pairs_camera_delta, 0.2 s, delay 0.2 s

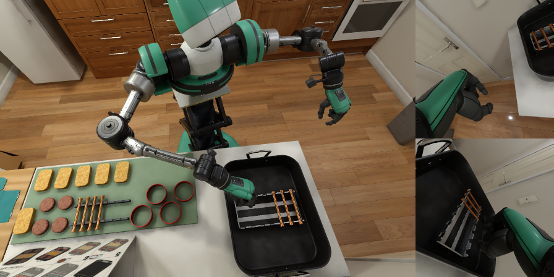R 130 224 691, 19 83 52, 98 -15 -12, 6, tips 15 32 124, 16 62 126, 6 43 74, -10 40 66, -22 39 60. L 460 -75 780, 3 51 86, -53 -72 45, 10, tips 15 -29 124, 15 -64 125, 7 -44 74, -10 -40 66, -21 -39 59. Base. Camera 846, -2 -51 -86

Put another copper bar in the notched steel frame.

R: position x=-108 y=+8 z=+15 rotation rx=+0.0 ry=-3.8 rz=+2.1 thumb thumb_x=+0 thumb_y=+0 thumb_z=+0 index index_x=+0 index_y=+0 index_z=+0 middle middle_x=+0 middle_y=+0 middle_z=-1 ring ring_x=+0 ring_y=+0 ring_z=+0 little little_x=+0 little_y=+0 little_z=+0 | L: position x=+0 y=+0 z=+0 rotation rx=+0.0 ry=+0.0 rz=-0.1 grip=+1 thumb thumb_x=+0 thumb_y=+0 thumb_z=+0 index index_x=+0 index_y=+1 index_z=+0 middle middle_x=+0 middle_y=+0 middle_z=+0 ring ring_x=+0 ring_y=+0 ring_z=+0 little little_x=+0 little_y=+0 little_z=+0 | base forward=+0 left=+0 turn_left=+0.0
